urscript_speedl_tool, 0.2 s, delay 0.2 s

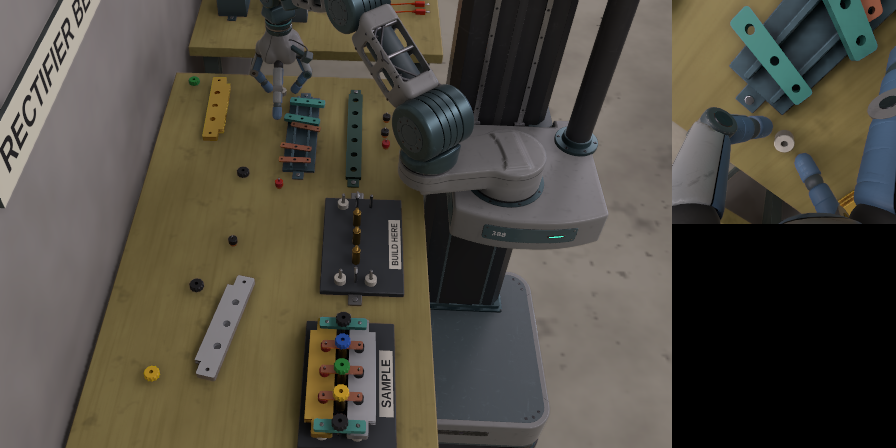R -117 1100 1425, 0 100 0, -100 0 3, 41, tips 0 -30 157, 124 0 138, 0 30 157, -124 0 138. Base. Camera 1122, 1 75 67, 100 -1 0

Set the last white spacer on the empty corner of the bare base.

speedl(in_tool([0.004, 0.004, 0.003, 0.00, 0.00, 0.00]), a=5)
rq_move(209)
set_thumb([0.000, 0.013, 0.000])
set_index([0.000, 0.000, 0.000])
set_middle([0.000, -0.016, 0.000])
set_ring([0.000, 0.000, 0.000])
set_base([0.000, 0.000, 0.00])
